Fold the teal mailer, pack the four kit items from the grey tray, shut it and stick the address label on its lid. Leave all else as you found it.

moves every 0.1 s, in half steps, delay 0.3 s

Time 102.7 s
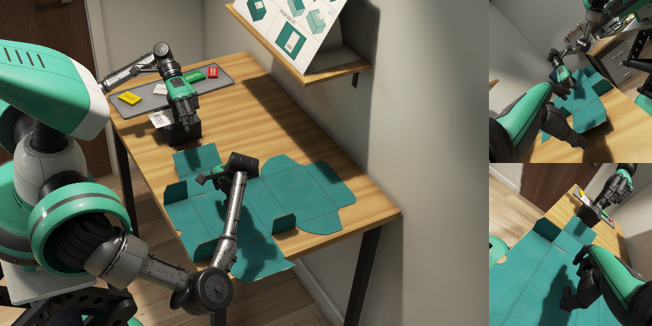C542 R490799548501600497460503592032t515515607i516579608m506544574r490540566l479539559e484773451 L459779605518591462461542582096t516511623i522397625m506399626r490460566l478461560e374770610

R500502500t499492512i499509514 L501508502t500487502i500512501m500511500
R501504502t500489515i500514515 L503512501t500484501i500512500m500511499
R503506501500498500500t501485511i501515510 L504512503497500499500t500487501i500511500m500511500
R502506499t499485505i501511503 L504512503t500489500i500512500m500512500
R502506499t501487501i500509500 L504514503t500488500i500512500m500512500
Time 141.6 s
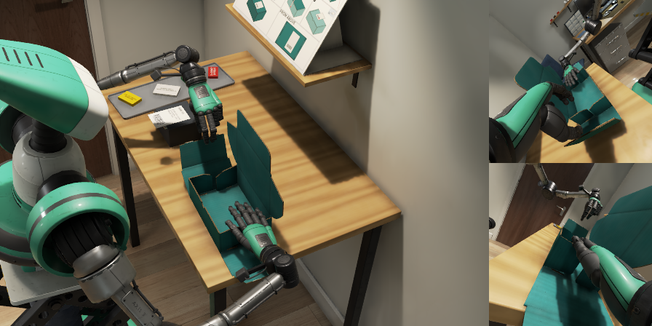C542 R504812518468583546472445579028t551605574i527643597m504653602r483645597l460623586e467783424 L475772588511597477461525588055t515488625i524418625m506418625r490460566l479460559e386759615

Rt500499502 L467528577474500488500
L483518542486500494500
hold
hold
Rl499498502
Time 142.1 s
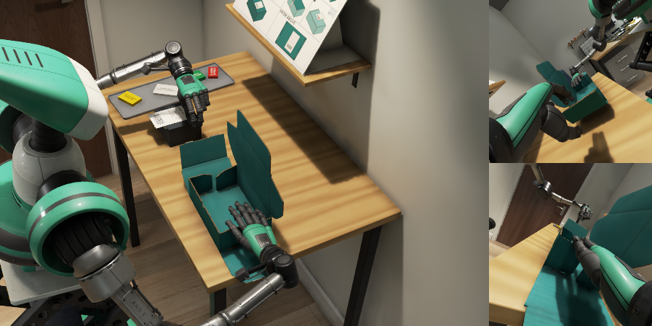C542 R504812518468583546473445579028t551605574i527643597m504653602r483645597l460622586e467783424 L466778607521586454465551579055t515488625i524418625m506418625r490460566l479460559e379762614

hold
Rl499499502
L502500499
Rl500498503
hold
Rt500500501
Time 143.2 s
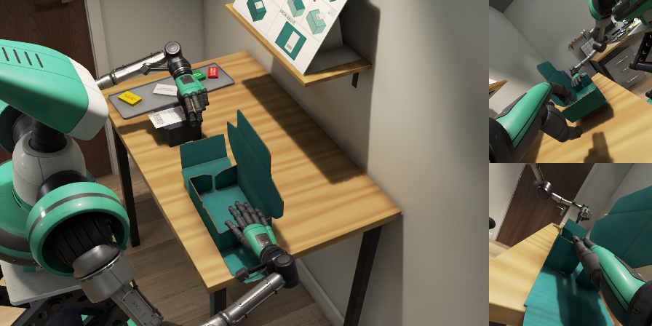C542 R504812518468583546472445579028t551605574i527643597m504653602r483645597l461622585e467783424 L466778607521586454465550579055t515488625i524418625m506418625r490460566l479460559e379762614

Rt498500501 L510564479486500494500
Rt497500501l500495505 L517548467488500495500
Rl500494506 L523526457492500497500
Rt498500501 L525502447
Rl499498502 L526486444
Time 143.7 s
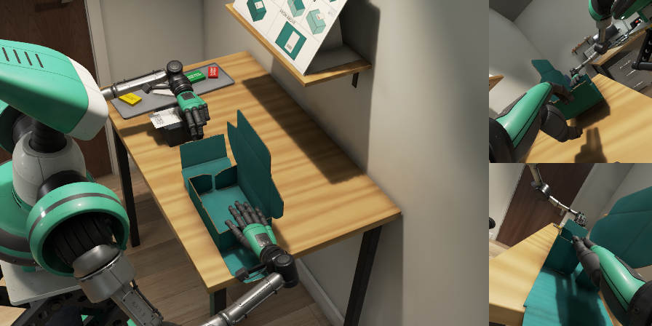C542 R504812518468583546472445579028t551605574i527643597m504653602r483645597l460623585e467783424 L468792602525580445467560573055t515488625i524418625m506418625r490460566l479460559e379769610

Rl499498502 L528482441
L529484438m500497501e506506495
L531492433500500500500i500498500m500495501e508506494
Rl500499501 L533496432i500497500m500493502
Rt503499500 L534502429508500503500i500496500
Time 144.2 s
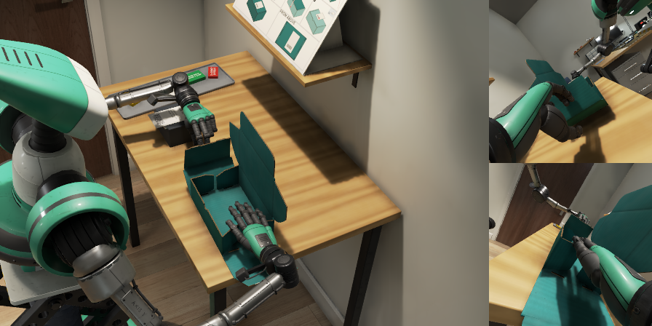C542 R504812518468583546473445579028t550606574i527643597m504653602r483645597l460621586e467783424 L474789588525579444467562572051t515488625i524421625m506423624r490460566l479460559e380772608

Rt505499500l500500501 L533506432517500507500t500498500i500500501m500497501
Rt505499499 L525506447525500510500t500496500i500503500m500504499
Rt504499499l500501499 L516508461529500512500t501489499i499507500m500508499r500500498l500500499
Rl500501498 L512510470531498513500t501482498i499510499m500511498r500500497l500500497
Rt501500500 L511512472534498514500t499500500i500501500m500501500r500500501l500501501
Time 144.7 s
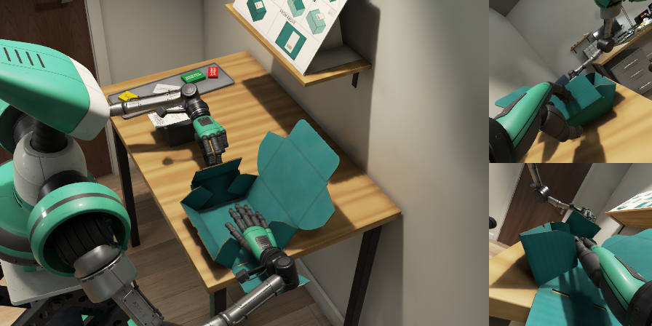C542 R504814518466583545473446580029t554604575i527643597m504653602r483645597l460621587e466784425 L482790571521585452465552578052t515487625i524419626m506419626r490460566l479460559e386773606

L509514482534500514500t499504500i501500500m500499500r500500502l500500501
L504516491534500514500t499504501i501500501m500500501l500500502
L501524497535500516500t500496500i500504500m500502500
Rt501500500 L498534501533500517500t501485497i499510499m500507498r500499498l501500498
L498548505533500517500t502477494i499516498m500510497r500500497
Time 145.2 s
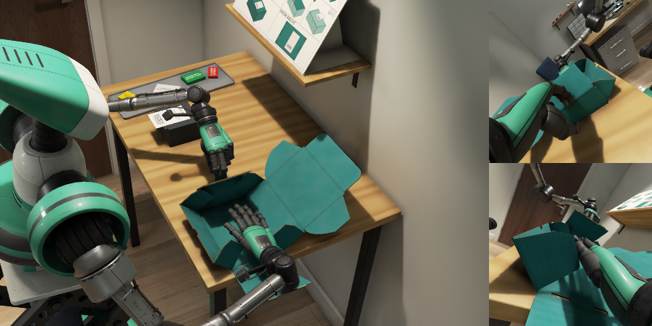C542 R503814518466583545473446580029t556604574i527643597m504653602r483645597l460622585e467783425 L485791566510597479460523589042t515481624i524422625m506425625r490460566l478461559e393768608

Rt499500500 L501546506530500516500t503471490i499518497m499514496r500500497l501500497
Rt497501500 L498522505523500511500t499510503i501498501m500497502r500500502l500500502
L494518505517500507500t498516506i501495502m500495504
Rt499500500 L496514504511500504500t498512506i501499502m501499503e504492503
Rt501499500 L498510505i500503501m500503501
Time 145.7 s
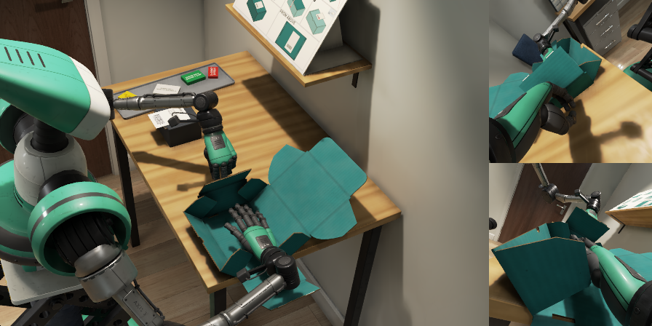C542 R504814518466583544474446580029t556604574i527643597m504653602r483645597l460622585e467784425 L484799568497600505459494591002t517456619i523438623m506438622r490460564l479461557e399765608

L498506505500500500500t500494500i500505500m500505500
L497502504496500497500t500494500i500506500m500505500
Rt501500500 L497498504492500497500t500495500i500506500m500505500
L497496504488500495500t500495500i500506500m500505500
L497498504486500494500t500495500i500506500m500505500
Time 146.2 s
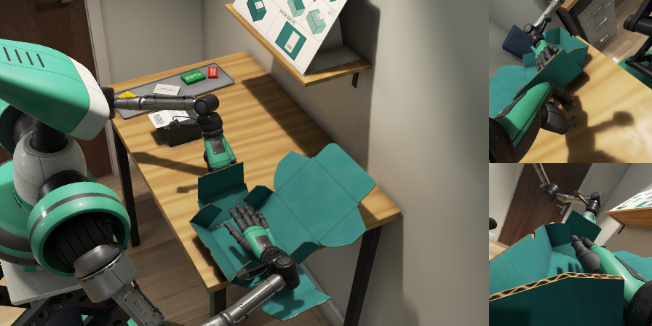C542 R503814518466583544473446580030t555604574i527643597m504653602r483645597l460622585e467784425 L483802569496600509459491591013t515466625i524438626m506438626r490459566l479461560e398764608

L497498504485500492500t500495500i500506500m500506500
L500498504482500491500t500495500i500506500m500506500
L499496503479500490500t500498500i500503500m500503500
L498496505478500491500t501491497i499505498m500503498r500500499l500500499
L496498506479500493500t501484494i497509496m499507496r500500497l500500497
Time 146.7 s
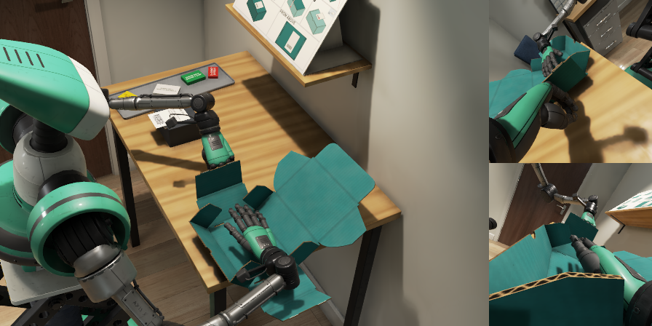C542 R503814518466583545473446580029t556604574i527643597m504653602r483645597l460622585e467784425 L483801570503600495459505591000t515458625i524447626m506446626r490459566l479461560e394766609

L497500504486500494500t502478491i497510496m499510495l501500497
L498500501t502484494i498506497m499507497r500500497l501499497
Lt502493498i500501499m500502499r500500497l501499498
L500500500t501498499i501498500m500499500r500500497l500500498
Lt501498499r500499498l500500498
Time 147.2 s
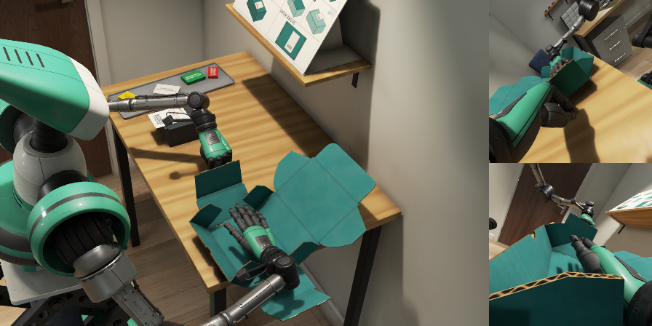C542 R503814518466583544473446580029t556604574i527643597m504653602r483645597l460622585e467784425 L483800570509598481460521589000t514456624i523452625m506449625r490460563l479460557e390768608

Lr500499500l500501500
Lm500501500l500500501
Lt501496499r500500501
Lt501496498
hold
Lm500501499
L497498499i501499500m500502499
L496498497
Lr500500499
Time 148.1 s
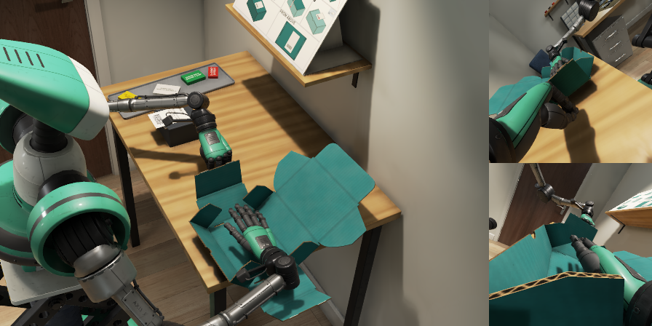C542 R503814518466583544473446580029t556604574i527643597m504653602r483645597l460622585e467784425 L483800570509598481460521589000t514458624i523452625m506448625r490459561l478460556e390768608

Ll500500499
hold
L500500500505500502500
L501502497518500509500
L502504495530500514500
L502508495535500516500
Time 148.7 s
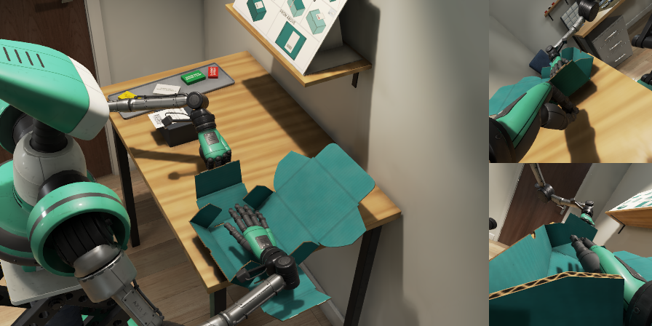C542 R503814518466583544473446580029t556604574i527643597m504653602r483645597l460622585e467784425 L482800570508598483460519589000t514458624i524452625m506449625r490459561l478460555e390768609

L502510495529500512500
L501512497517500507500
L500512500505500502500
L500508500
hold
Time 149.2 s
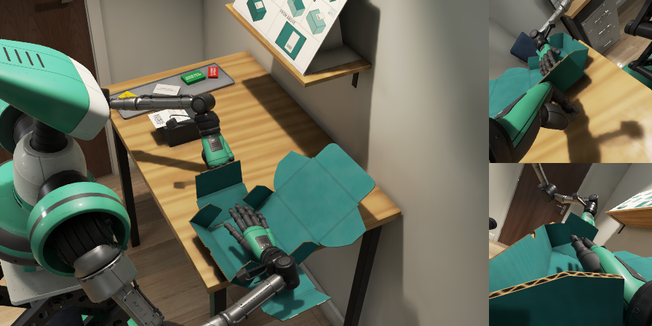C542 R503814518466583544473446580029t556604574i527643597m504653602r483645597l460622585e467784425 L482803570497600505459494591000t514458624i524452625m506449625r490459561l478460555e397765608

hold
L500504500
L500508500
L500510500
L500510500
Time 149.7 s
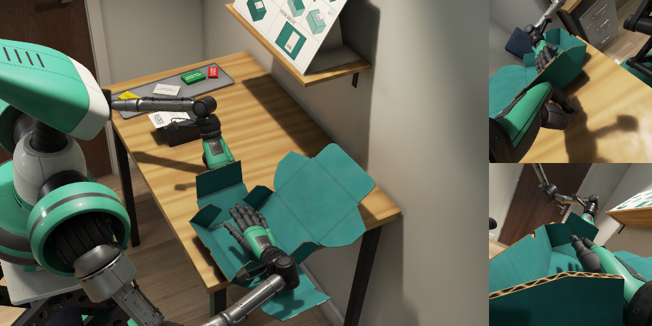C542 R503814518466583544473446580029t556604574i527643597m504653602r483645597l460622585e467784425 L482804570497600506459493591000t514458624i524452625m506449625r490459561l478460555e397765608

L498510501
L498510501
hold
hold
hold
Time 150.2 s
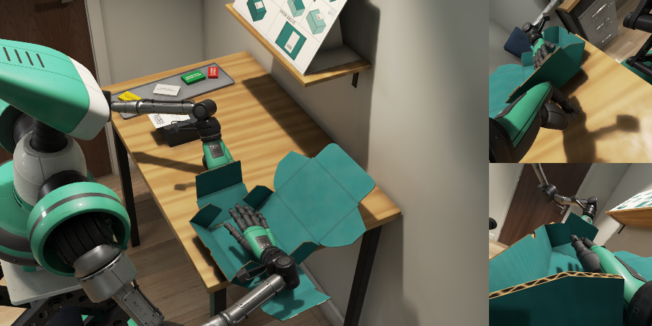C542 R503814518466583545473446580029t556604574i527643597m504653602r483645597l460622585e467784425 L482807570497600506459493591000t514458624i524452625m506449625r490459561l478460555e396766608

L499504498
L499510498
L500512500
L500510500
L500510500
L500510500
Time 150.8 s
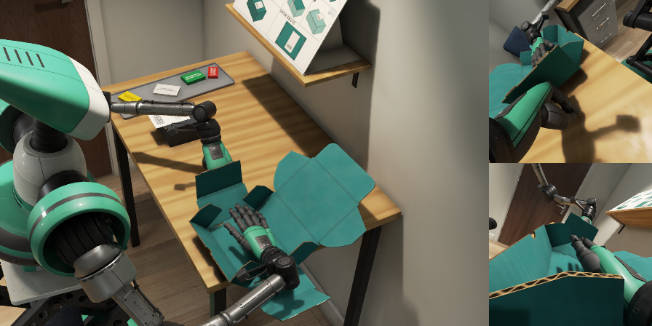C542 R503814518466583544473446580029t556604574i527643597m504653602r483645597l460622585e467784425 L482809570497600506459493591000t514458624i524452625m506449625r490459561l478460555e396767607

L500510500
L500510500
L500514500t501493498i500499500
L500518500t501489496i499501499m500503498r500499499
L500524500t502487496i499502499m500504498r500499498l501499498
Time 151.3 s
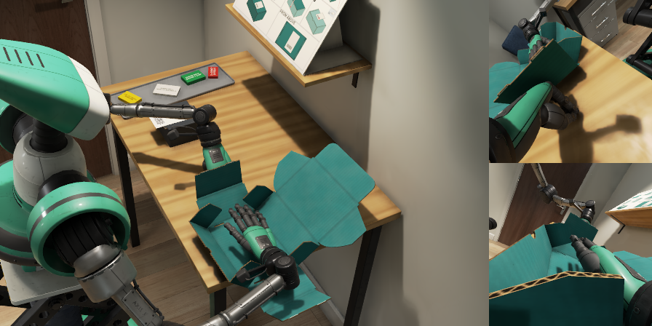C542 R503814518466583545473446580029t556604574i527643597m504653602r483645597l460622585e467783425 L482811570497600506459493591000t514458624i524452625m506449625r490459561l478460555e396768607

L500528500r500499497
Ll501499498
Li499502499r499499498l500499498
Lt502489497m500503499
hold
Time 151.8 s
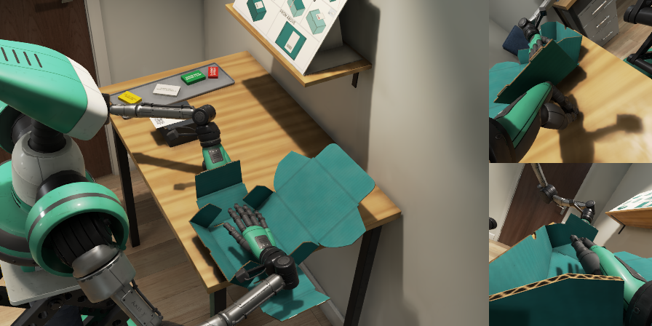C542 R503814518466583545473446580029t556604574i527643597m504653602r483645597l460622585e467783425 L482811570498600507459493591000t514458624i523453625m506450624r490458558l479459553e396768607

Lt502490497i499501499m500502499
Lt502492498i499500500r500501501l500501501
Lr500501502l500501502
Lt502490497i500502499
Lt502488496m500503498
L500522500t503481493i498506497m499507497r500500501l501500501
L500514500t503480492i498506497m499507496
L500506500t503480492i498506497
L500494500t503479491i498506497m500507496
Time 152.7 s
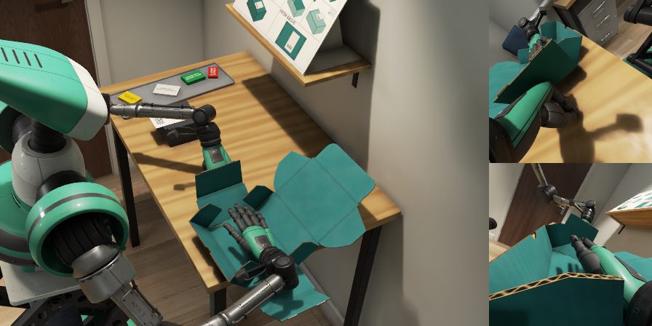C542 R503814518466583545473446580029t556604574i527643597m504653602r483645597l460622585e467784425 L482811570498600507459493591000t514458624i523453625m506449624r490458559l478459553e396768607

L501460497495500498500t503482493i498505498m500506497e500484509
L501430497491500496500t504480492i498506497m500507496
L499446498488500495500t504478491i498507497m499508496
L498480501484500495500t503484494i499505498m499506497r500499497l500499498
L498496505480500492500t503490496i500501499m499503499
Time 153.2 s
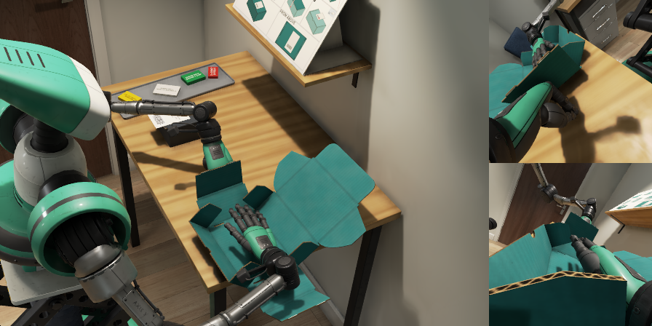C542 R504814518466583545474446580029t556604574i527643597m504653602r483645597l460622585e467783425 L483803570499600504459496591000t513457624i523453625m507449625r490458560l479459554e396765609

L498498505479500490500t502495498i501499500m499500500l500499498
L496498506479500490500t501499499i502497501m500498501
L496498506479500490500m500499500r500501503l501501502
Lr500501504l501502504
L500500500495500498500r500501504
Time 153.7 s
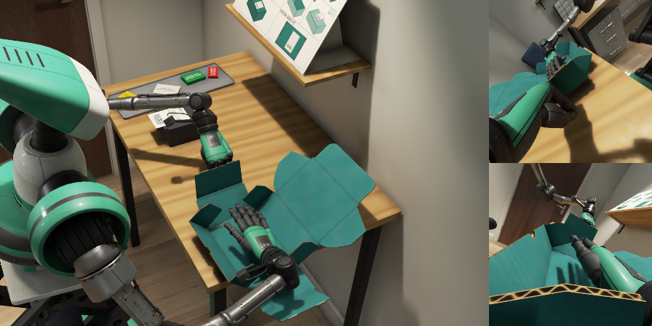C542 R503814518466583545473446580029t556604574i527643597m504653602r483645597l460622585e467783425 L482800570506599487459515590000t513457624i524452625m505448625r490457557l478458552e391767609

Lt501497499m500501500
Ll500500501
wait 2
Li500499500r500500501
L500500500
hold
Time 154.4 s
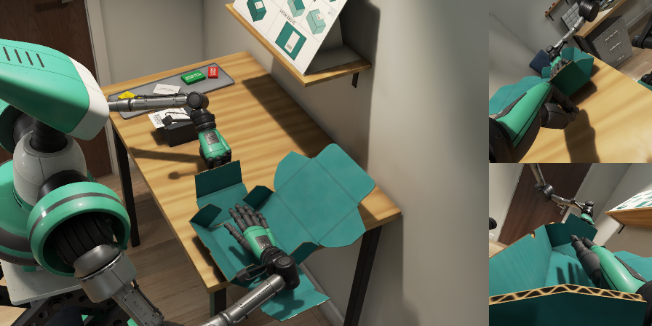C542 R503814518466583545473446580029t556604574i527643597m504653602r483645597l460622585e467783425 L482800570509598481460521589000t514458624i524452625m506448625r490459561l478460556e389768609

hold
Lm500501499
Li501498500
hold
Lm500501500
Lr500500499
hold
hold
hold
hold
Li501497501
Lr500500501
hold
hold
Li500499500
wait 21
Lt500498498
Li501497500
Lt500497498i502495501m500502499r500500499
R499486498 L497482499500498500500t500499500m501499500r500501500
R499466498 L491456500503496501500t500507501i502489502m501493501r500501502l500500501
